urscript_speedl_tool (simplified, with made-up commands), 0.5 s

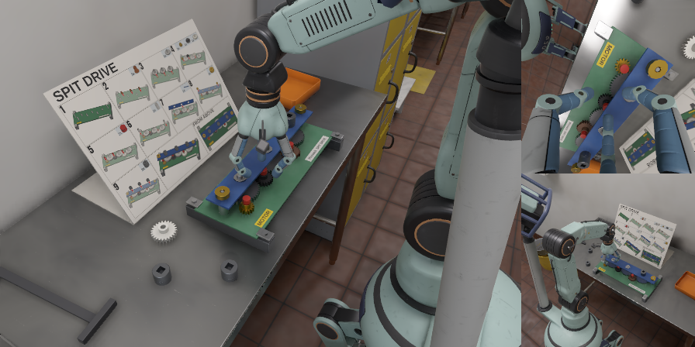R 8 517 600, 0 100 -1, -86 1 51, 48, tips 0 -32 146, 27 16 146, -28 16 146. Base. Camera 1499, 1 67 75, 100 -1 0

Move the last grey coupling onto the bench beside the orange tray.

speedl(in_tool([-0.218, 0.046, -0.038, 0.00, 0.00, 0.00]), a=5)
rq_move(170)
set_thumb([0.000, 0.000, 0.000])
set_index([0.000, 0.000, 0.000])
set_middle([0.000, 0.000, 0.000])
set_base([0.000, 0.000, 0.000])
